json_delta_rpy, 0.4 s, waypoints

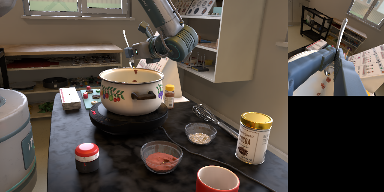R 504 132 265, -32 92 -23, 93 35 11, 3. Base. Camera 284 -710 397, 29 90 -32, 95 -30 2

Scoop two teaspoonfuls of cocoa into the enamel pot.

{"arm": {"position": {"x": 2.2, "y": -2.6, "z": 0.0}, "rotation": {"roll": 4.7, "pitch": 3.8, "yaw": -0.3}, "grip": 0.00}, "base": {"forward": 0.1, "left": 0.3, "turn_left": 0.0}}
